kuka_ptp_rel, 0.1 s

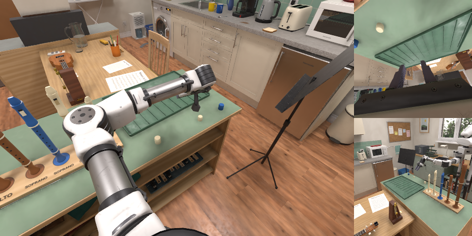R joints -44 92 88 100 -51 -86 -83, 886 5 191, 60 29 -74, -43 90 0, 40. Torso joints 670. Base. Camera 252 4 646, 72 3 -69, 5 -100 0

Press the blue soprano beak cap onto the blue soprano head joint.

PTP_REL {A1 3.03, A2 0.13, A3 0.86, A4 -3.05, A5 0.03, A6 1.57, A7 0.56}
SET_torso({t1 -3.3})
